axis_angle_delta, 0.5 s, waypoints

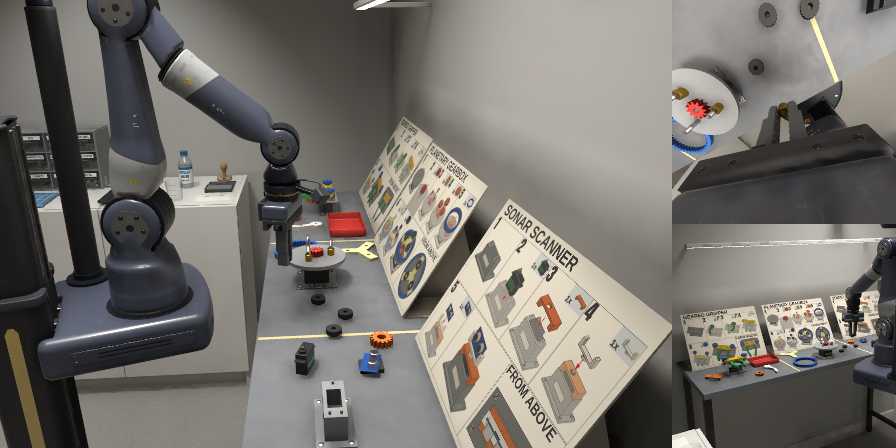R 316 -80 118, -1 0 -100, -53 -85 0, 14. Base. Camera 71 -1026 529, 33 88 -33, 94 -35 -1

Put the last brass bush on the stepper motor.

position: 8.3 13.0 1.6; rotation: -0.02 0.01 -1.00 28.0; gripper: 0.0
base: 0.0 0.0 0.0
